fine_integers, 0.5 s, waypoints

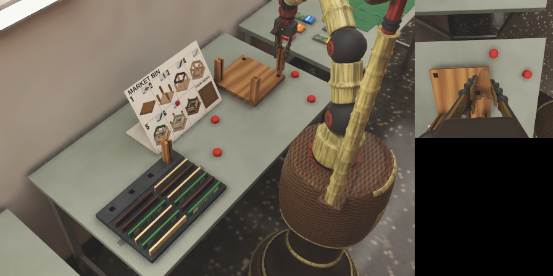R 452 -495 973, -1 0 -100, -99 16 1, 29. Base. Camera -118 1140 2306, 34 -57 -75, -86 -50 0
45183,-49513,97276,20373,-23849,-38,2884,0,0,0

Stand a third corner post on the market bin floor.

45073,-49215,97275,20374,-23853,-45,1818,6,4,0
